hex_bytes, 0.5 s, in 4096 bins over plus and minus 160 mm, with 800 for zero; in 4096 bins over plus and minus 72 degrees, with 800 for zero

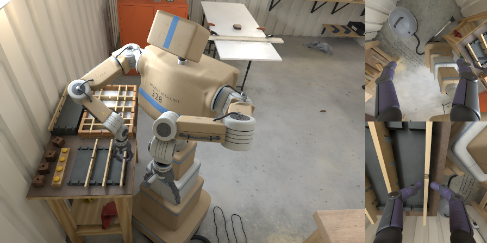R -227 1085 800, 0 100 0, 100 0 6, 16, tips 0 -15 146, 0 17 146. L -11 802 470, 0 100 0, -81 0 58, 126, tips 0 75 146, 0 -74 147. Base. Camera 1137, 6 69 72, 100 -8 0

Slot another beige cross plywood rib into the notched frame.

80380585D800800800FFF8008528008007C4800800800800800800800000800800800800800800800800800
